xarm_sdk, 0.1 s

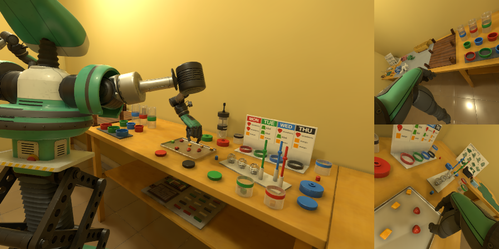R 358 -501 80, -1 -1 -100, -43 -90 1, 20, tips 15 22 124, 15 72 126, 6 43 74, -10 40 66, -21 39 59. L 378 381 341, 0 0 -100, -100 0 0, 96, tips 15 12 123, 21 -106 124, 4 -106 125, -13 -107 122, -28 -104 102. Base. Camera -580 -591 408, 96 13 -25, 15 -99 5
right.set_servo_cartesian([357.8, -500.9, 80.3, 179.5, 0.3, -25.5])
right.set_gripper_position(179)
right.move_thumb(14.8, 22.3, 124.4)
right.move_index(14.9, 71.8, 125.9)
right.move_middle(6.5, 43.2, 73.9)
right.move_ring(-10.0, 40.2, 66.2)
right.move_little(-21.1, 39.4, 59.2)
left.set_servo_cartesian([377.9, 381.1, 340.6, -179.9, 0.0, -90.0])
left.set_gripper_position(850)
left.move_thumb(15.0, 12.0, 123.1)
left.move_index(21.1, -105.7, 124.2)
left.move_middle(4.0, -106.2, 125.3)
left.move_ring(-12.5, -106.9, 121.5)
left.move_little(-28.1, -104.4, 102.2)
base.move(0.0, 0.0, 0.0)

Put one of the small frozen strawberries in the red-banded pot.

right.set_servo_cartesian([381.8, -478.7, 69.0, 179.7, 0.1, -25.3])
right.set_gripper_position(180)
right.move_thumb(15.1, 23.1, 124.4)
right.move_index(14.8, 71.5, 125.8)
right.move_middle(6.4, 42.5, 73.3)
right.move_ring(-10.0, 40.5, 65.6)
right.move_little(-21.5, 39.3, 58.7)
left.set_servo_cartesian([378.3, 381.7, 340.1, -179.9, 0.0, -90.0])
base.move(-0.1, -0.1, 0.0)
